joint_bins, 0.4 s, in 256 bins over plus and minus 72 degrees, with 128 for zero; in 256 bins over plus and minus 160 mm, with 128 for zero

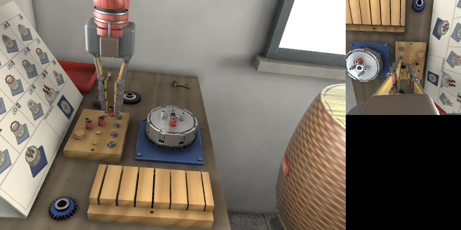R joints -5 28 22 90 0 39 -102, 640 59 932, 1 0 -100, 96 29 1, 14. Torso joints 263. Base. Camera 432 552 1256, 11 -83 -55, -97 -20 12

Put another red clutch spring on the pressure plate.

136 107 134 151 128 120 125 15 128 128 128 128
